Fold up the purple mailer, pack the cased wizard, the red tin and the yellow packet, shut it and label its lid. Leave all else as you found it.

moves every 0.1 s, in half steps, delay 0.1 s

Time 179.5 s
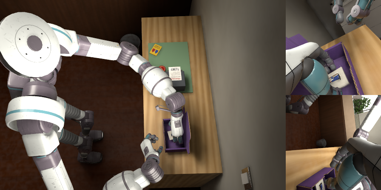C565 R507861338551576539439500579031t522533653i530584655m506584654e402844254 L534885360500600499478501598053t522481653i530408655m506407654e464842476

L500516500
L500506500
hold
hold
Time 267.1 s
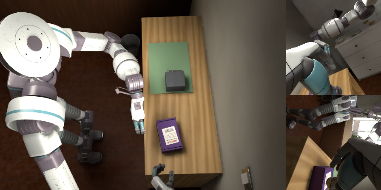C565 R518863303537559572411500546029t521533653i530583655m506583654e414833249 L482851363507593463482538591050t521477653i530407655m506407655e436853504

L498500502
hold
hold
hold
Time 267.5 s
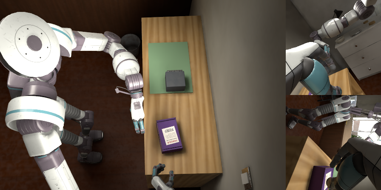C565 R518863303537559572411500546029t521533653i530583655m506583654e414833250 L482851363507593463482538591050t521477653i530407655m506407655e436853505

hold
hold
hold
hold
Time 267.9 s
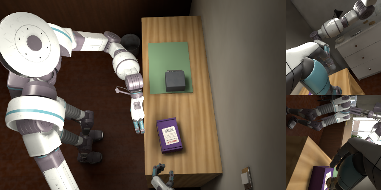C565 R518863303537559572411500546029t521533653i530583655m506583654e414833250 L482851363507593463482538591050t521477653i530407655m506407655e436853505

hold
hold
hold
hold
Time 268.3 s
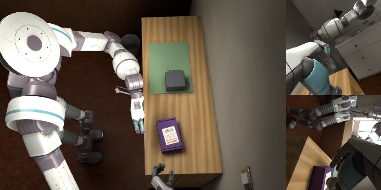C565 R518863303537559572411500546029t521533653i530583655m506583654e414833250 L482851363507593463482538591050t521477653i530407655m506407655e436853505

done
